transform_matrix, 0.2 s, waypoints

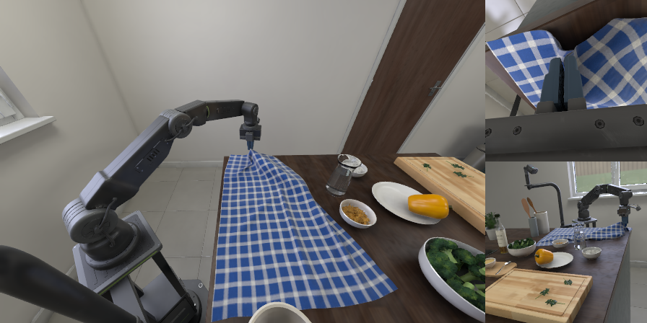R 612 5 79, 5 0 -100, 55 -84 3, 3. Camera 83 -440 492, 59 55 -59, 69 -73 0
matrix: 0.837 0.545 0.049 0.612 0.546 -0.838 -0.002 0.005 0.040 0.029 -0.999 0.079; gripper: 0.003

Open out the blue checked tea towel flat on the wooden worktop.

matrix: 0.821 0.571 0.029 0.586 0.571 -0.821 0.000 0.026 0.024 0.017 -1.000 0.083; gripper: 0.004
